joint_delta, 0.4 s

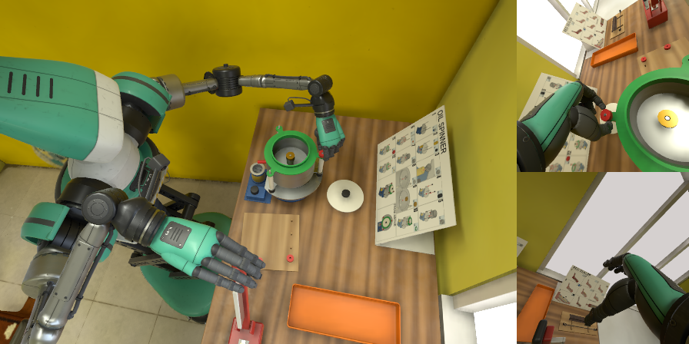R joints 133 63 -80 123 -113 92 -116, 453 -219 571, 49 -9 -87, 85 -15 50, 96, tips 15 -12 123, 21 106 124, 4 106 125, -13 107 122, -28 104 102. L joints 64 45 -42 75 88 -81 -43, 582 252 231, 0 0 -100, -48 88 0, 15, tips 14 -26 124, 15 -68 125, 6 -44 74, -10 -40 66, -21 -39 60. Torso joints 289. Base. Camera 574 -343 1129, -18 47 -86, 97 22 -8

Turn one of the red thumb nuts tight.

R499500500500500499500500 L452564492659336596890499t499500500i500500500m500500500r500500500l500500500 B500500500
